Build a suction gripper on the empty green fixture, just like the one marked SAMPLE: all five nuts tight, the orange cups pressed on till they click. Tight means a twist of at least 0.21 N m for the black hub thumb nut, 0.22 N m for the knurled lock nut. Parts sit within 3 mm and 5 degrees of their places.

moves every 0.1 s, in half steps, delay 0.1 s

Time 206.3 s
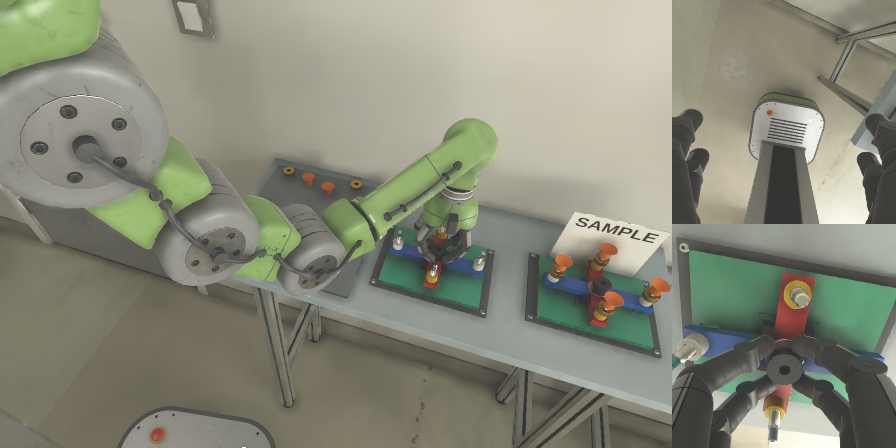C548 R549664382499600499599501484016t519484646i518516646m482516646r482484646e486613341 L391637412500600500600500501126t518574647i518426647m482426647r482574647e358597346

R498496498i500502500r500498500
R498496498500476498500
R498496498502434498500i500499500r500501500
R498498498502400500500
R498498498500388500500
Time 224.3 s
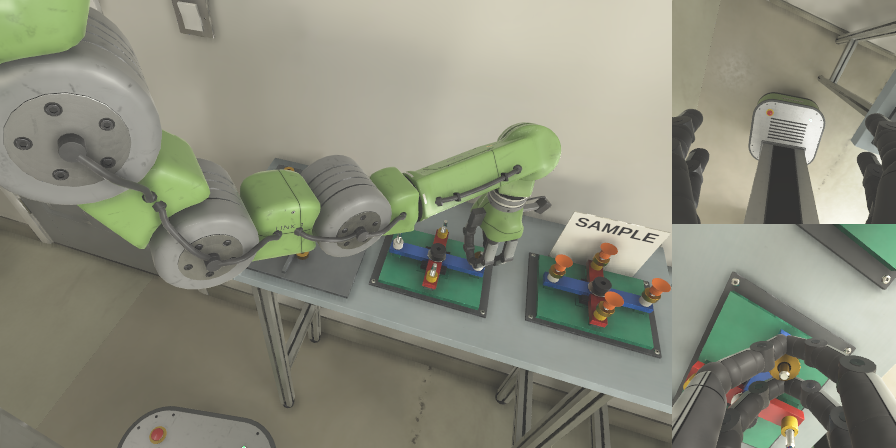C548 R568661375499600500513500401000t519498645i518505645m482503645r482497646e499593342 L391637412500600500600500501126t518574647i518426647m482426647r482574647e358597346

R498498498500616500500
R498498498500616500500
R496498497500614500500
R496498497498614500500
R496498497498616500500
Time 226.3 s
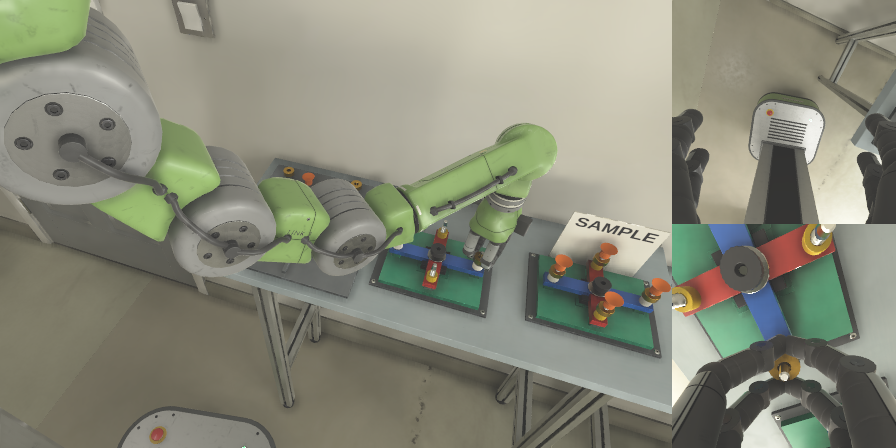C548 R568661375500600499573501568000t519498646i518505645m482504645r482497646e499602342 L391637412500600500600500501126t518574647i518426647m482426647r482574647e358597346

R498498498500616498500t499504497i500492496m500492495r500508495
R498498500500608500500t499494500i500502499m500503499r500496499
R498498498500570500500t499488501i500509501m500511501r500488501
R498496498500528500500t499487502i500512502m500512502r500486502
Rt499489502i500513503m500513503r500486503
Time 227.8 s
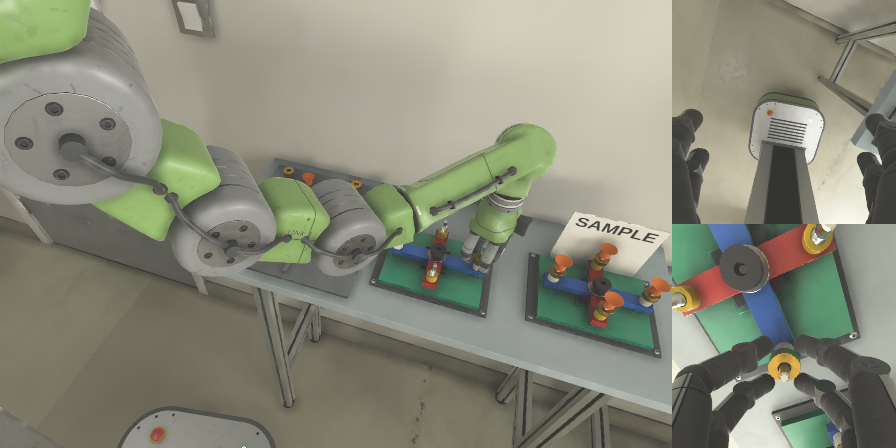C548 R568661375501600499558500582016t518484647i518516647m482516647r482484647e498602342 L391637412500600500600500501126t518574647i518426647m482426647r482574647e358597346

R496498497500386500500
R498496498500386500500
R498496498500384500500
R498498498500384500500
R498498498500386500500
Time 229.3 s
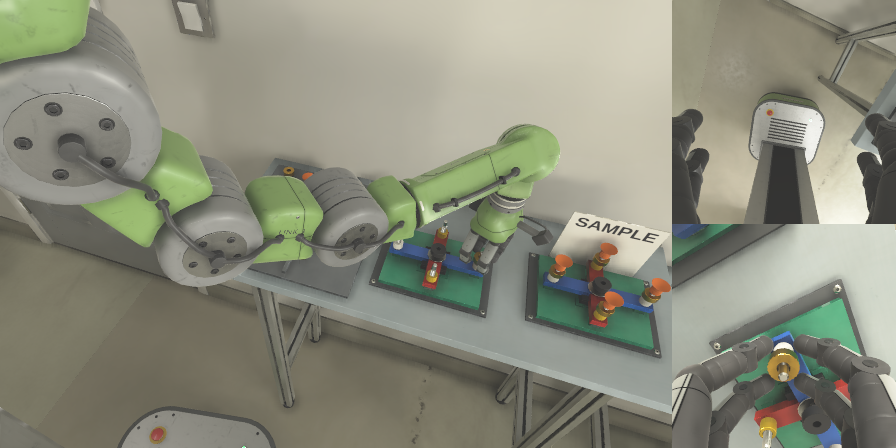C548 R568661375499600500446500416016t518484647i518516647m482516647r482484647e499596341 L391637412500600500600500501126t518574647i518426647m482426647r482574647e358597346

R496498497502384500500
R496498497500384500500
R496498497500386500500t500503500i500497500m500496500r500504500
R498496498500386500500t500505500i500494500m500494500r500506500
R498496498500386500500t500505500m500494500r500506500
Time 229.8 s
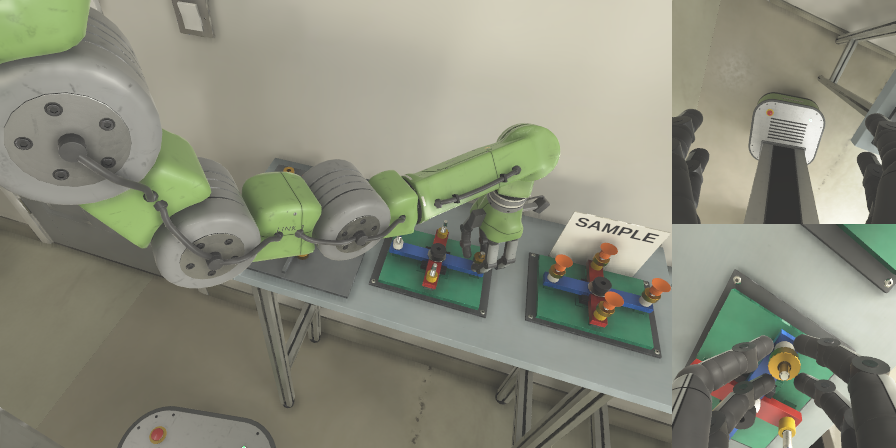C548 R568661375499600500536500407015t518485647i518515647m482515647r482484647e499594342 L391637412500600500600500501126t518574647i518426647m482426647r482574647e358597346

R498498500500398500500t500505500i500494500m500494500r500506500
R498498500502412500500t500505500i500494500m500494500r500506500
R498498500502438500500t500505500i500494499m500494499r500506499
R496498497500504500500t500502499i500495498m500495498r500505498
R496498497500572500500t500505497i500490495m500490495r500510495
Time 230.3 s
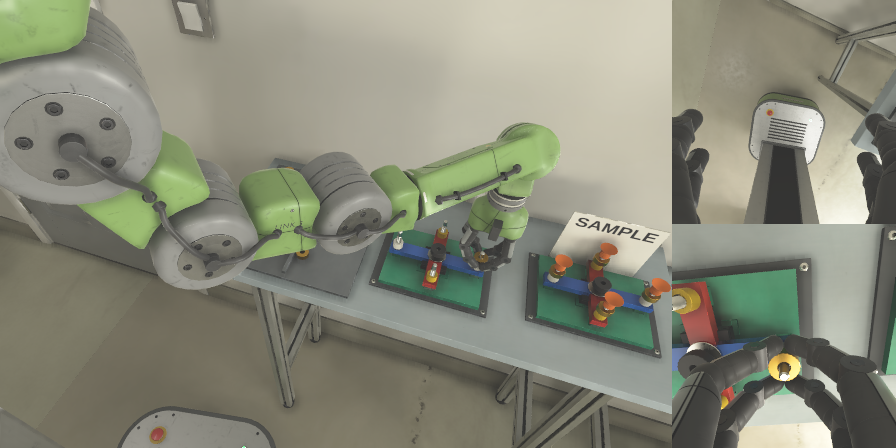C548 R568661375499600499593501464000t519493647i518508647m482507647r482492647e499592342 L391637412500600500600500501126t518574647i518426647m482426647r482574647e358597346

R498498498500608500500t500509494i500485491m500485491r500516491
R498498498500616500500t500512495i500483492m500482491r500518492
R498496498500616498500r500515493
R498494500500614498500i500487494
R496496499500614500500
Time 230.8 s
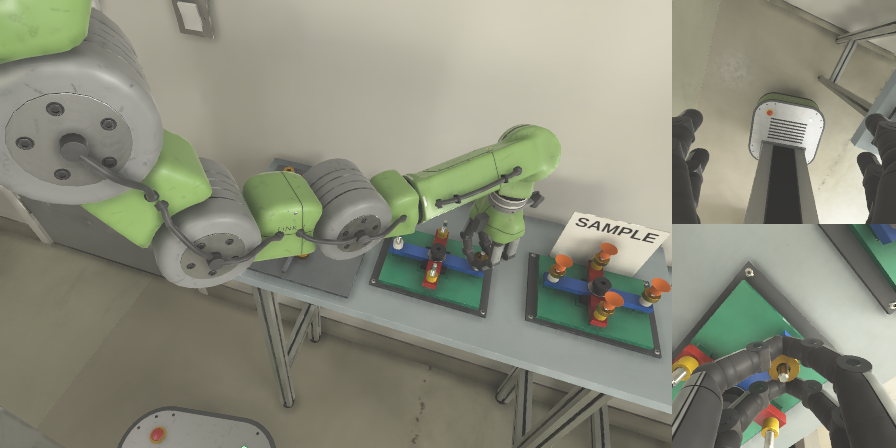C548 R568662375499600500525500403000t519495646i518502645m482504646r482498645e499595341 L391637412500600500600500501126t518574647i518426647m482426647r482574647e358597346

R498496500500614500500m500484492
R498498498500616500500
R498498498500616500500
R496496497500614500500t499510495
R496496497498614500500
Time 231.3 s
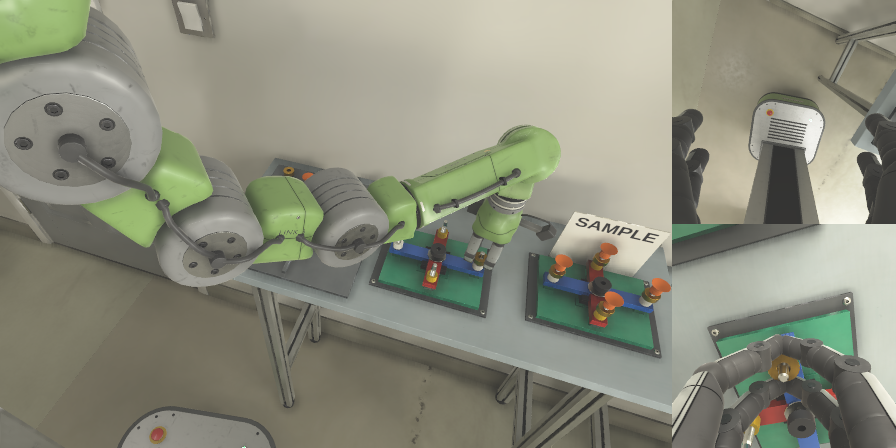C548 R568662375499600501438500421000t519495646i518502645m482504646r482498645e499597341 L391637412500600500600500501126t518574647i518426647m482426647r482574647e358597346

R498498500498614500500i500486493
R498498500500614500500
R498498498500616500500
R496498497500616500500
R496498497500614500500
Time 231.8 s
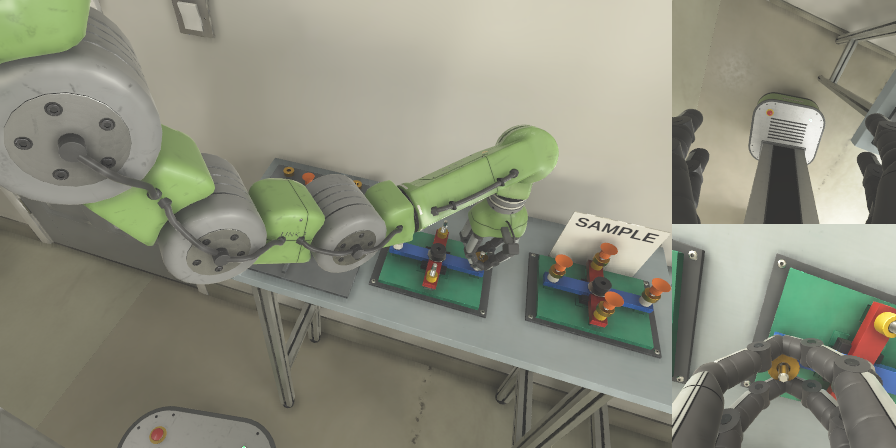C548 R568662375500600501402500522000t519496646i518503646m482504646r482497645e498600341 L391637412500600500600500501126t518574647i518426647m482426647r482574647e358597346

R498498498500614500500
R498498498500614500500
R498498500500614500500
R496498499500614500500
R496498497500614500500
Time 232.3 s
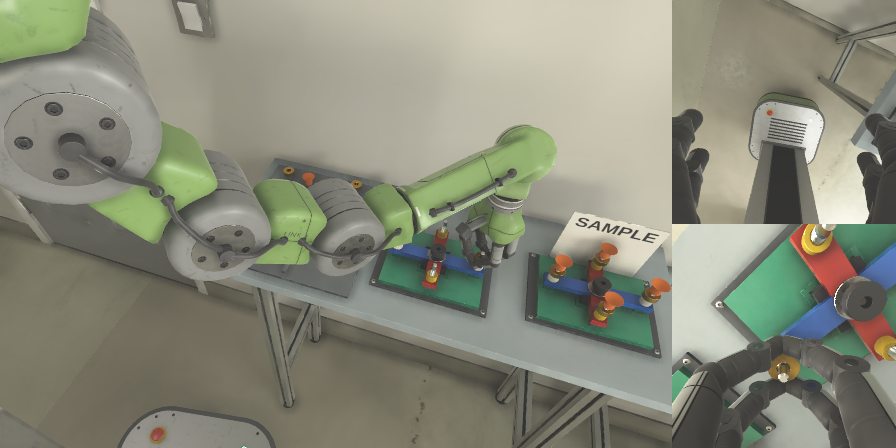C548 R568662375501600500458500591000t519495646i518503646m482504646r482498645e498602341 L391637412500600500600500501126t518574647i518426647m482426647r482574647e358597346

R498498498500616500500
R498498498500616500500
R496498499500614500500
R496498499500614500500
R498498498500614500500
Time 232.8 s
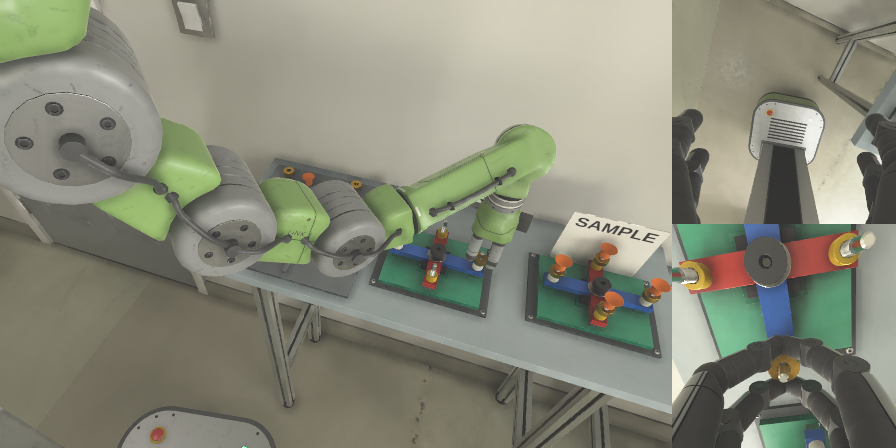C548 R568662375501600499555500584000t519495646i518503646m482504646r482498645e498603341 L391637412500600500600500501126t518574647i518426647m482426647r482574647e358597346

R498498498500614500500t499509495m500484492
R496498497500616500500t499504497i500493496m500491495r500507496
R496498497500606498500t499495500i500505500m500503499r500495500
R496498497500566498500t500490501i500513501m500510500r500487501
Rt500489502i500515502m500512501r500486502
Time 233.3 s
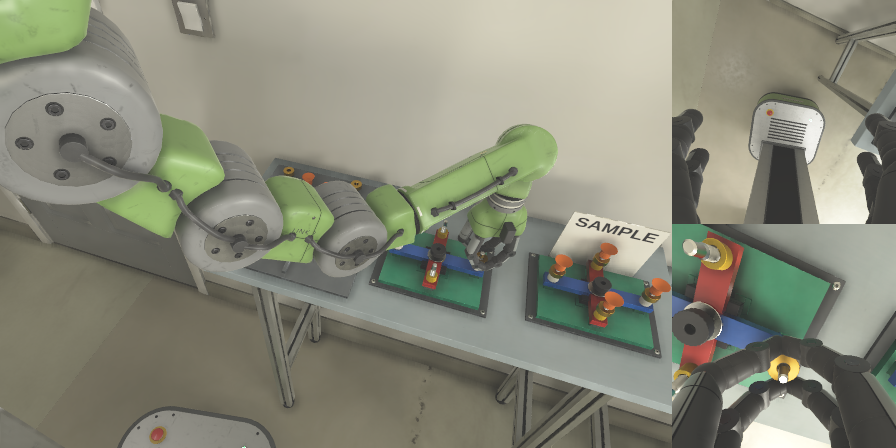C548 R568662375500600499600500499000t519495645i518502645m482504645r482498645e499603342 L391637412500600500600500501126t518574647i518426647m482426647r482574647e358597346

Rt500491501i500514502m500512502r500486502
Rt500497500i500509501m500506501r500493501
R498498500500490500500i500502500m500501500r500499500
R498498500500450500500t500501500i500498500m500499500
R498498500500410500500
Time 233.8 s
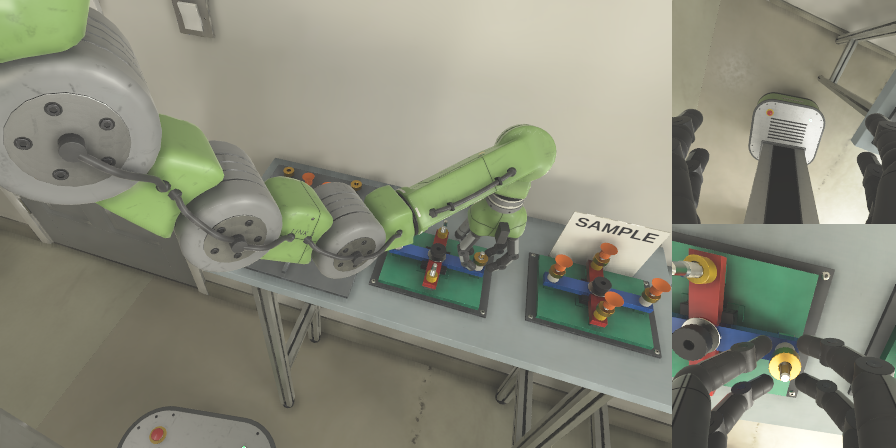C548 R568662375500600499600500494019t519483647i518518647m482517647r482483647e499604342 L391637412500600500600500501126t518574647i518426647m482426647r482574647e358597346

R498498498500390500500
R498496498500386500500
R498496498500386500500
R496498497500384500500
R498498500500386500500
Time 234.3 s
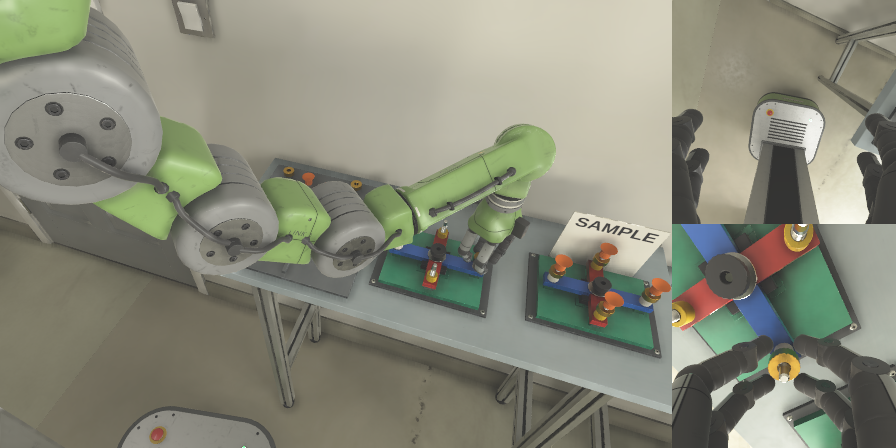C548 R568662375501600499568500573016t519484647i518516647m482516647r482484646e498603341 L391637412500600500600500501126t518574647i518426647m482426647r482574647e358597346

R498498500500386500500
R498498500500386500500
R498498498500384500500
R498496498500386500500
R498496498500386500500
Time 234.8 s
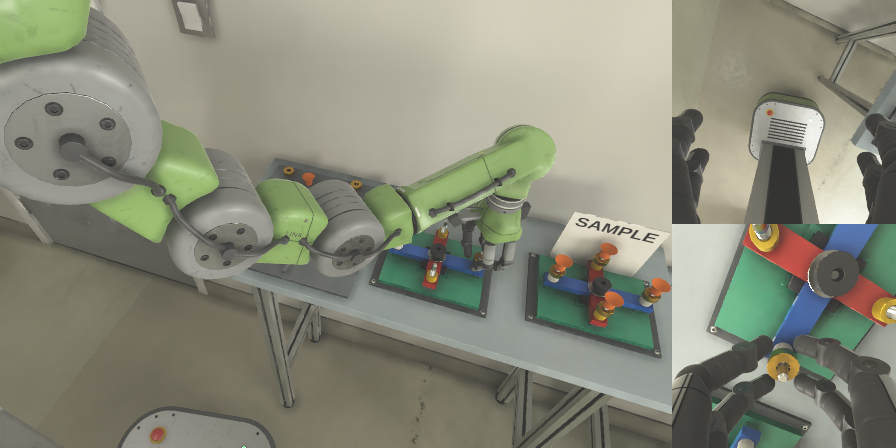C548 R568662375501600500463500593016t519484647i518516647m482516647r482484646e498602341 L391637412500600500600500501126t518574647i518426647m482426647r482574647e358597346

R496498497500386500500
R496498497500386500500
R498498498500386500500
R498496500500386500500
R498496500500386500500
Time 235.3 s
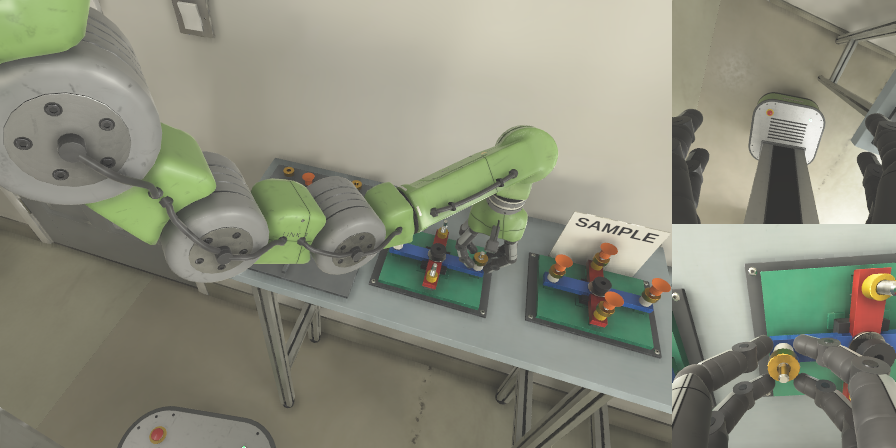C548 R568662375500600501404500528016t519484647i518516647m482516647r482484646e498601341 L391637412500600500600500501126t518574647i518426647m482426647r482574647e358597346

R498498498500386500500
R498498498500386500500
R496498497500384500500
R498496500502384498500
R496498497502386500500
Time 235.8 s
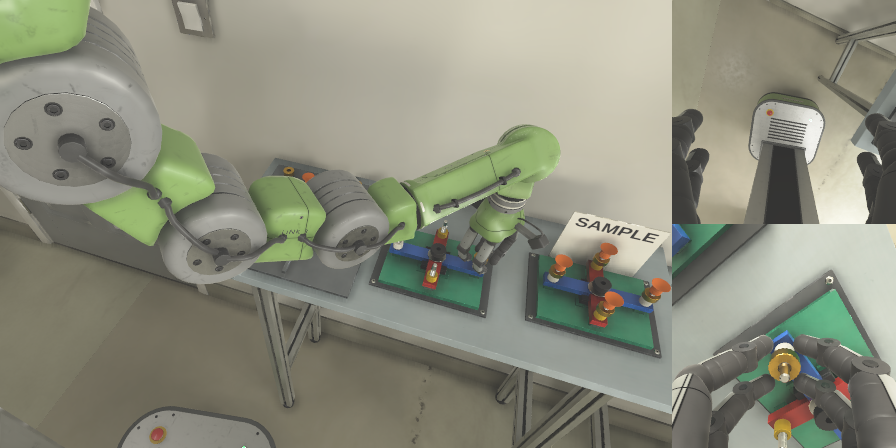C548 R568662375499600500426499433016t519484647i518516647m482516647r482484646e499598341 L391637412500600500600500501126t518574647i518426647m482426647r482574647e358597346

R498498498500386500500
R498496498500386500500
R498498500500386500500
R498496500502386500500t500503500i500496500m500497500r500503500
R496496499502386500500t500505500i500495500m500495500r500505500
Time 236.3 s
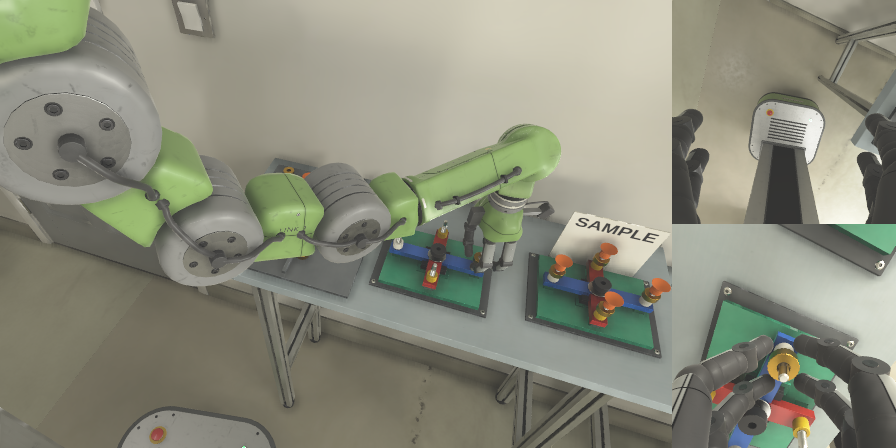C548 R568662375499600499519500402016t519484647i518516647m482516647r482484646e499595342 L391637412500600500600500501126t518574647i518426647m482426647r482574647e358597346

R496498497500392498500t500505500i500495500m500495500
R496498497500418498500t500505500i500494500m500495500r500505500
R498498498500444500500t500505500i500494500m500495500r500505500
R498498498500458500500t500505500i500494500m500495500r500505500
R498498500500462500500t500505500m500495500r500505500
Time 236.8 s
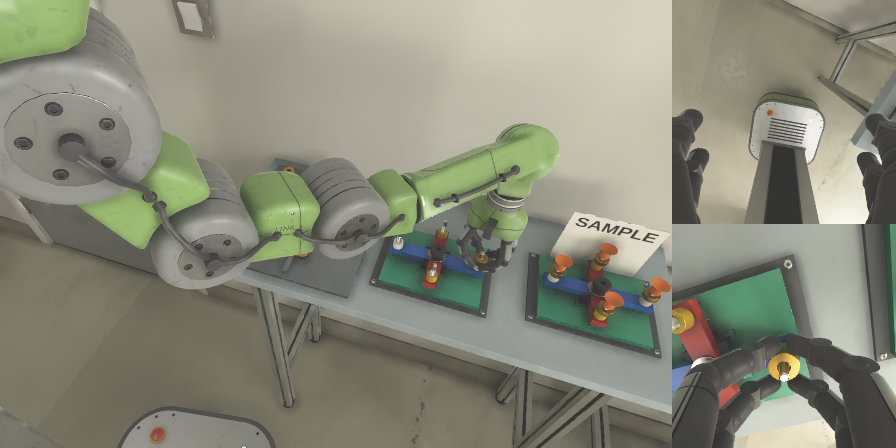C548 R568662375500600499584500446002t519491647i518509647m482510647r482490647e499593342 L391637412500600500600500501126t518574647i518426647m482426647r482574647e358597346

R498498500500462500500t500503499i500495498m500496499r500504499
R498498498500484500500t500508496i500488494m500489495r500510495
R498498498500540500500t499510496i500484493m500487494r500514494
R498498500500590500500t499509496r500513494
R498496500500612500500t499509496i500485493m500487494r500513494
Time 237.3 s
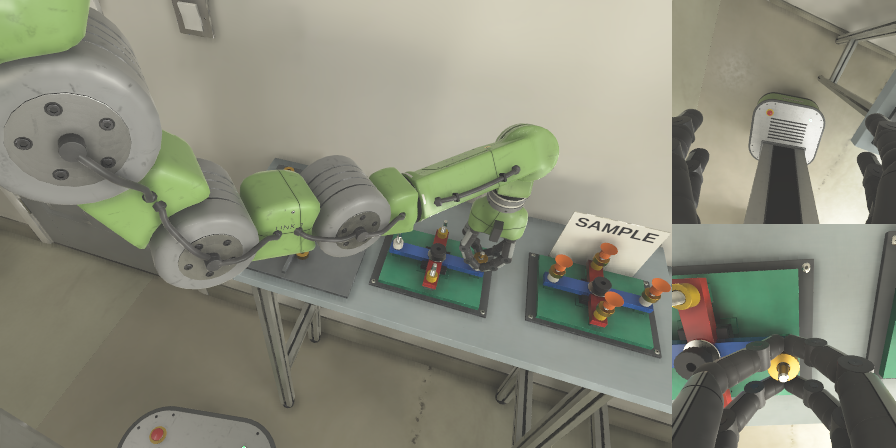C548 R568662375499600499590500456000t519494647i518506647m482506646r482494646e499593342 L391637412500600500600500501126t518574647i518426647m482426647r482574647e358597346

R496496497500614500500t500509495i500486493m500485493r500514493
R496496497500614498500t500510495i500485492m500483492r500516492
R498498500500614498500t500511495
R498498500500616500500
R498496498500616500500i500485492m500485492
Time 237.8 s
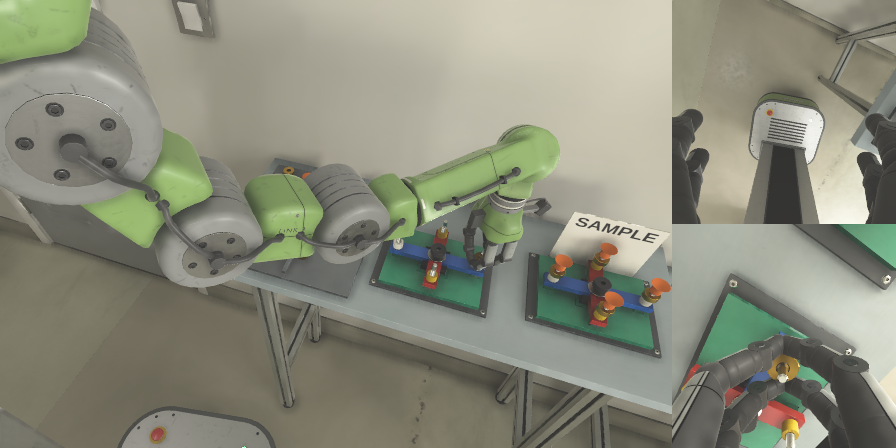C548 R568662375499600500512500401000t519496646i518502646m482503646r482497645e499596341 L391637412500600500600500501126t518574647i518426647m482426647r482574647e358597346

R498496498500614500500t499509496i500487494m500487494r500511495
R498498500500614500500i500488494m500488494
R498498500500614500500t499508496i500489494m500489494r500510495
R496498497500614500500t499506497i500492496m500491496r500507497
R496498497500616500500t499507496i500490495m500489495r500509496
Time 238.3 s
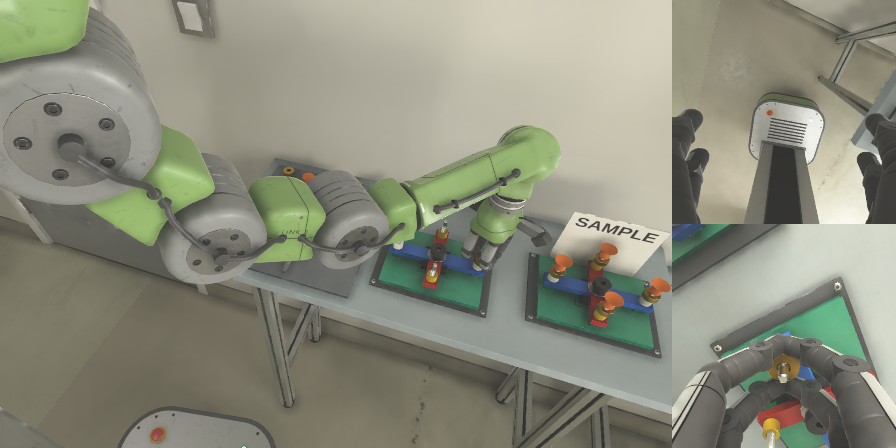C548 R568662375499600501421500438000t519496646i518503646m482504646r482497646e499599341 L391637412500600500600500501126t518574647i518426647m482426647r482574647e358597346

R498496498500616500500t499510495i500487493m500487493r500512494
R498498500500614500500t499509496i500488494m500487494r500511494
R498498498500614500500t499510495i500487493m500486493r500512493
R498496498498614500500i500486493
R498498498498614500500t499509496i500487494m500487494r500511495
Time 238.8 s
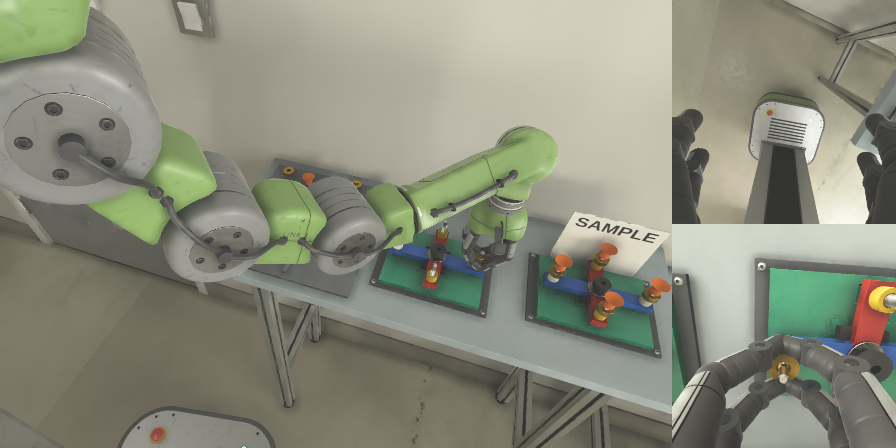C548 R568662375500600501410500544000t519496646i518503646m482504646r482497645e498601341 L391637412500600500600500501126t518574647i518426647m482426647r482574647e358597346

R498498500500616500500t499510495i500486493m500486493r500513494
R498498500500616498500r500512494
R498498498500614500500t499508497i500490495m500489495r500509496
R498498498500614500500t499508496i500489494
R498498498500616500500i500490495
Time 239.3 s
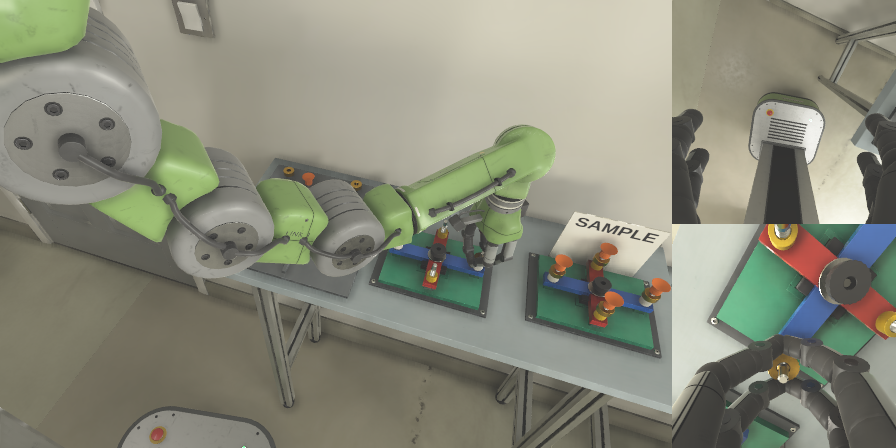C548 R568662375501600500481500598000t519496647i518503646m482504646r482497646e498602341 L391637412500600500600500501126t518574647i518426647m482426647r482574647e358597346

R496498499500616500500t499506497i500492496m500492496r500506497
R496498499500614500500t499507497i500490496m500490495r500509496
R496498497500614500500t499508496i500489495m500489494r500510495
R498498498500614498500m500489495
R498498498500614498500t499507496i500491495m500490495r500508496
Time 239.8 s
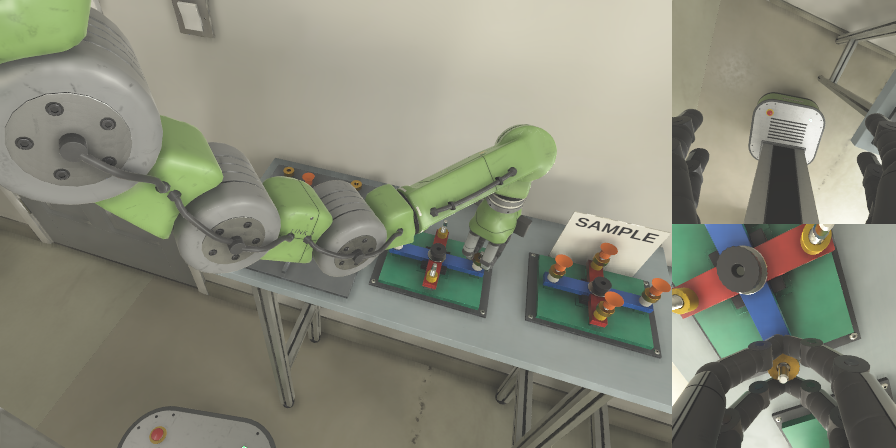C548 R568662375500600499574501568000t519496647i518503646m482504646r482497646e499603342 L391637412500600500600500501126t518574647i518426647m482426647r482574647e358597346

R498498498500614500500t499501498i500498497m500497497r500501498
R498498498500598500500t499493500i500508500m500507500r500492500
R498498500500556500500t499489501i500512501m500512501r500487501
R496496499500520498500t499488501i500514502m500512501r500486502
Rt500491501i500512502m500511501r500488502
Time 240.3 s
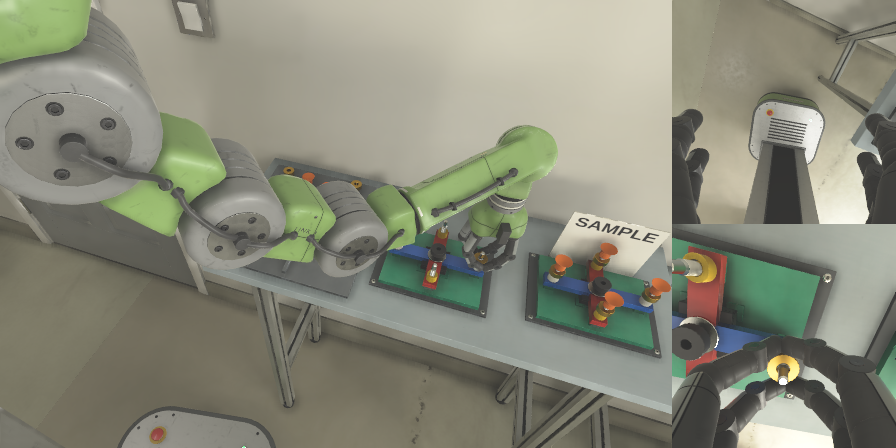C548 R568662375499600499599501489001t518490646i518507645m482508646r482493645e499603342 L391637412500600500600500501126t518574647i518426647m482426647r482574647e358597346

Rt500497500i500505500m500504500r500494501e502486500
Rt500501500i500501500m500500501r500499500
R498498498i500498500m500498500r500502500
hold
R498498498500482500500
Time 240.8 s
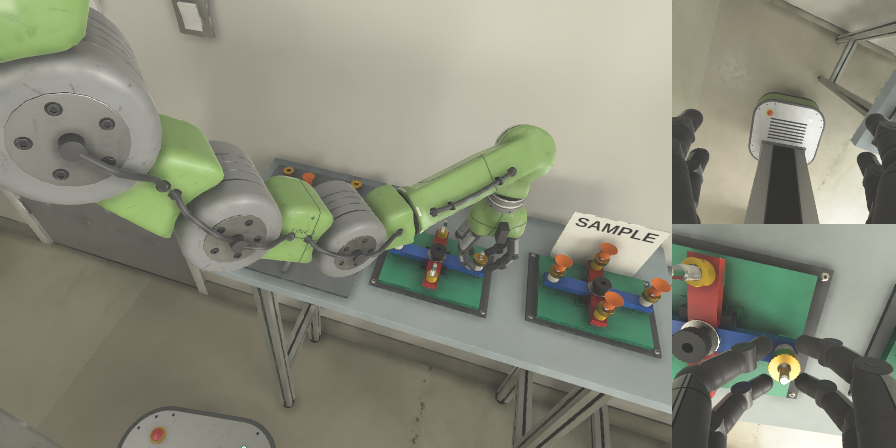C548 R568662375500600499599500488017t518484647i518517647m482516647r482483647e499603342 L391637412500600500600500501126t518574647i518426647m482426647r482574647e358597346

R496498497500440500500
R496498497500404500500
R496498497500388500500
R498496500500386500500
R498498500500386500500
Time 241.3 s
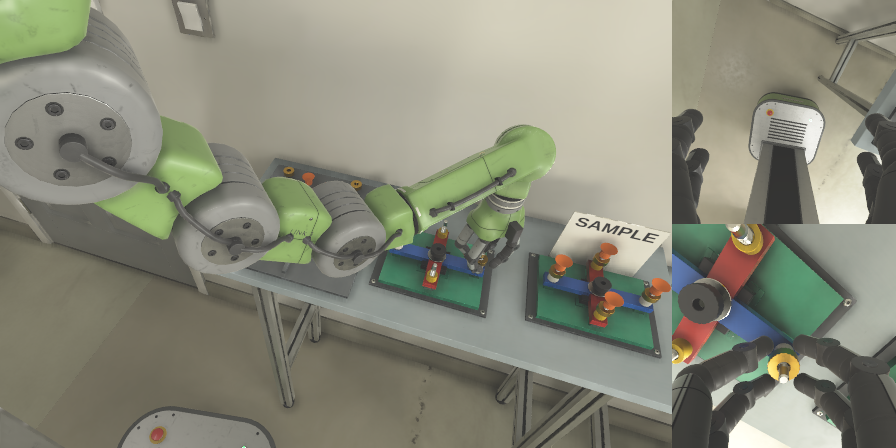C548 R568662375501600499590500544015t518484647i518515647m482516647r482484647e498603342 L391637412500600500600500501126t518574647i518426647m482426647r482574647e358597346

R498498500500386500500
R498498498500386500500
R498496498500386500500
R496498497500386500500
R496498497500386500500
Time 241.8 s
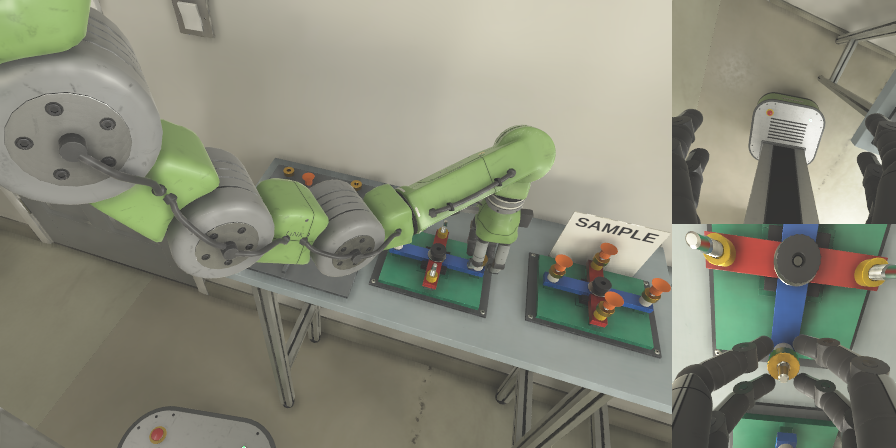C548 R568662375501600500510500600015t518484647i518515647m482516647r482484647e498602341 L391637412500600500600500501126t518574647i518426647m482426647r482574647e358597346

R498496498500386500500
R498498498500386500500
R498498498500386500500
R498498500500386500500
R498496500500386500500
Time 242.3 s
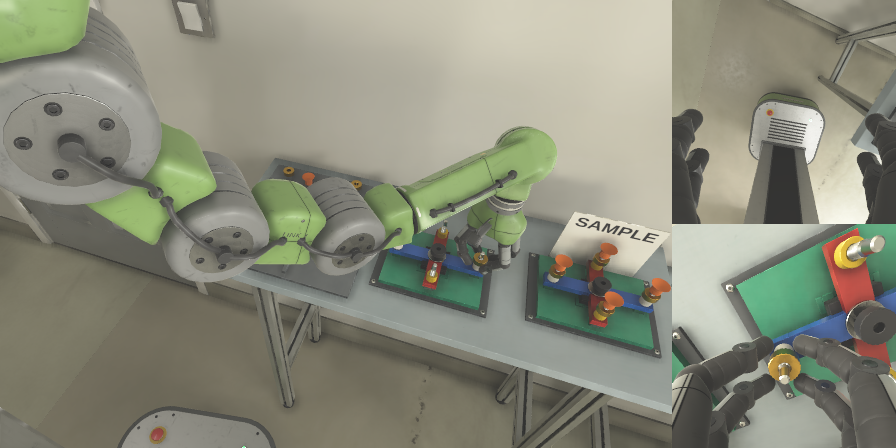C548 R568662375501600501421500561015t518484647i518515647m482516647r482484647e498601341 L391637412500600500600500501126t518574647i518426647m482426647r482574647e358597346

R498496498500386500500
R498496498500384500500
R498498498500386500500
R496498497500386500500
R498498500500386498500
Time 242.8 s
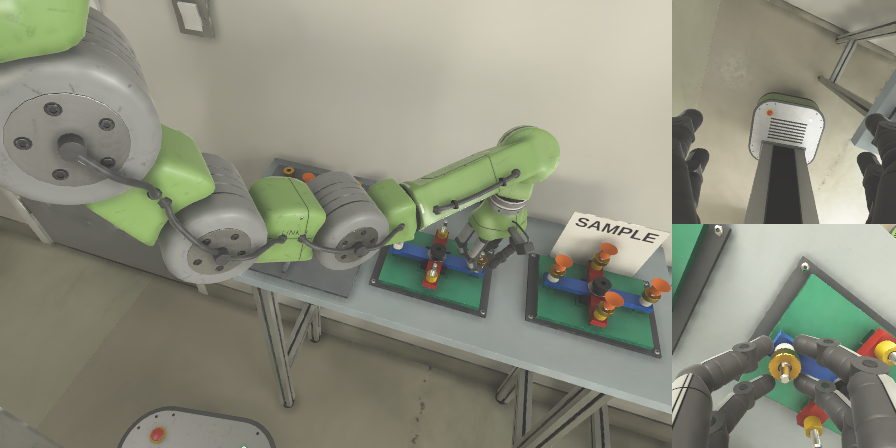C548 R568662375499600501407499464015t518484647i518515647m482516647r482484647e499598341 L391637412500600500600500501126t518574647i518426647m482426647r482574647e358597346

R498498500502386498500
R496498499502386500500t500505500i500495500m500496500r500505500
R498496498500386500500m500495500
R498498498500386500500t500505500i500494500m500495500r500505500
R498496498500386500500t500505500i500494500m500495500r500506500
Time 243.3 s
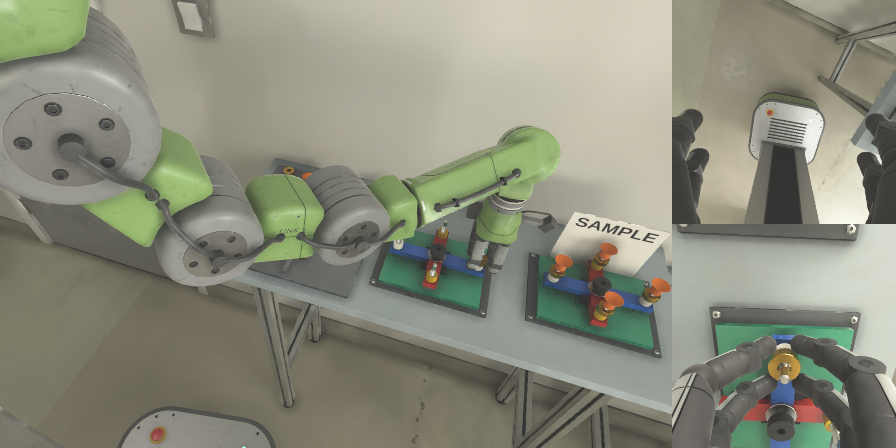C548 R568662375499600500482500402008t518488647i518512647m482513647r482487647e499596341 L391637412500600500600500501126t518574647i518426647m482426647r482574647e358597346

R498496498500418500500t500505500i500494500m500495500r500506500
R498498498500502498500t500505500i500495500m500495500r500506500
R498498498500576498500t500501500i500498499m500498500r500503499
R496498497500610500500t500505497i500492496m500492496r500509496
R498498498500616500500t500509495i500487493m500486493r500513493
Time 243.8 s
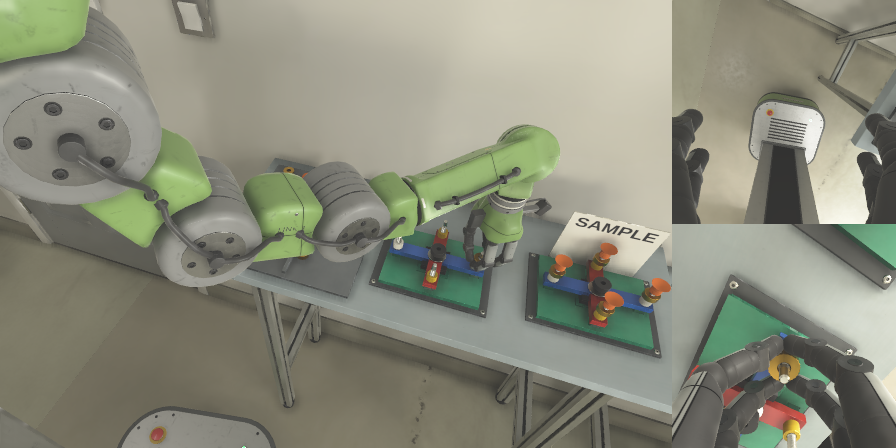C548 R568662375499600500501500400000t518492647i518506647m482509647r482493647e499596341 L391637412500600500600500501126t518574647i518426647m482426647r482574647e358597346

R498498498500616500500t500512494i500484491m500483491r500516491
R498496498500614500500t500512494i500484492r500516492
R498496498500614500500m500484492
R498496498500614500500
R498496500500616498500
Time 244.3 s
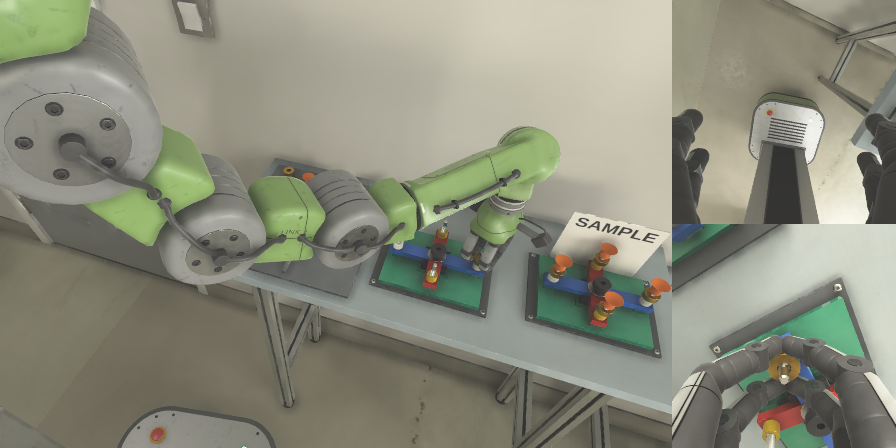C548 R568662375499600501421500438000t519494646i518504646m482507646r482496646e499598341 L391637412500600500600500501126t518574647i518426647m482426647r482574647e358597346

R498496500500614498500
R496496497500614500500r500514493
R496496497500614500500
R498496498500616500500
R498496500500614500500
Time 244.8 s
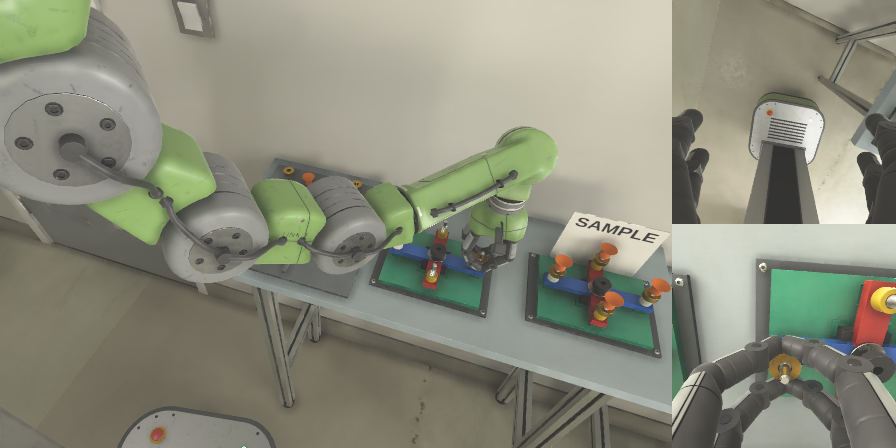C548 R568662375501600501406500535000t519494646i518504646m482505645r482498645e498601341 L391637412500600500600500501126t518574647i518426647m482426647r482574647e358597346

R498496500500614500500
R498496500500614500500t500510495i500487493m500487494r500510494
R498496498500616500500t500507497i500491496m500489495r500507496
R498496498500616500500t500509496i500490495m500487494r500509495
R498496498500616498500t499511495i500489494m500484492r500510494
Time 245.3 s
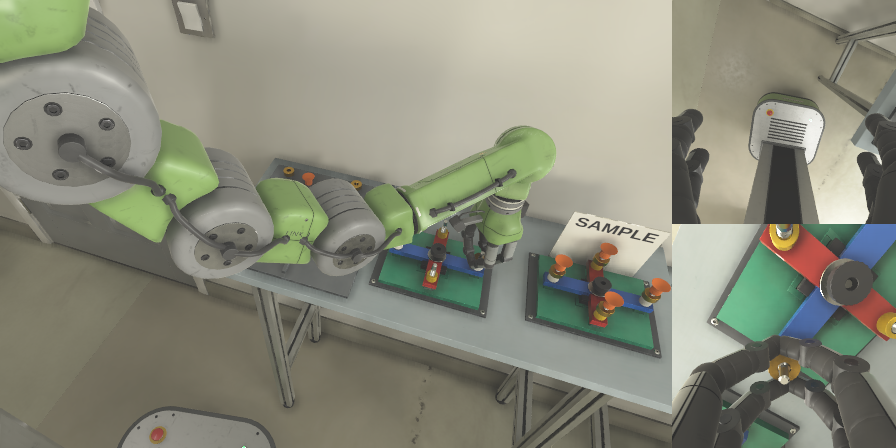C548 R568662375501600500481500598000t519493646i518501645m482507646r482499644e498602341 L391637412500600500600500501126t518574647i518426647m482426647r482574647e358597346

R498496498500616498500t499513494i500489494m500482492r500511494
R500496500500614500500i500489494m500484492
R500496500500614500500
R498496498500616498500m500482491
R498498498500616498500
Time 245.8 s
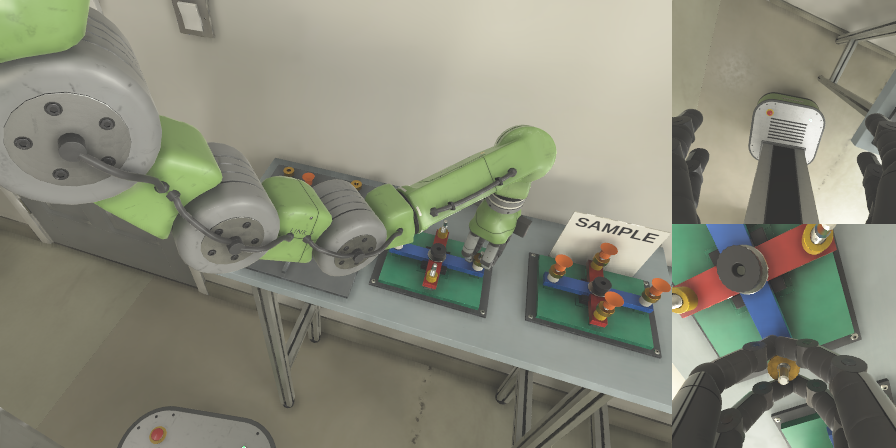C548 R569662375500600499580500560000t518492647i518499644m482510647r482502643e499603342 L391637412500600500600500501126t518574647i518426647m482426647r482574647e358597346

R496498497502616500500
R496498497500600500500
R496498499500558500500
hold
Rr500503498
